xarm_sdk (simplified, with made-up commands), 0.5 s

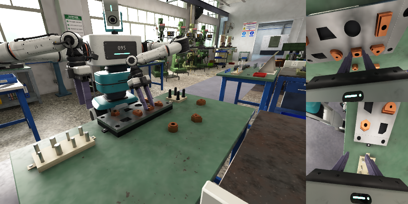R 310 -276 953, 0 1 -100, 99 17 0, 64. L 370 26 879, 46 8 -88, -18 98 0, 40. Base. Camera 966 -387 1184, -75 55 -36, 60 80 -2
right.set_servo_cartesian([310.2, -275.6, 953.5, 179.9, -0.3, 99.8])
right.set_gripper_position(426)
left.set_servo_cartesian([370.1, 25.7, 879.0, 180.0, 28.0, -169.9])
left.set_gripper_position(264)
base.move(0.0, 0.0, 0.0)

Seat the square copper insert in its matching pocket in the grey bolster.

right.set_servo_cartesian([310.1, -275.6, 953.3, 179.8, -0.3, 99.8])
left.set_gripper_position(357)
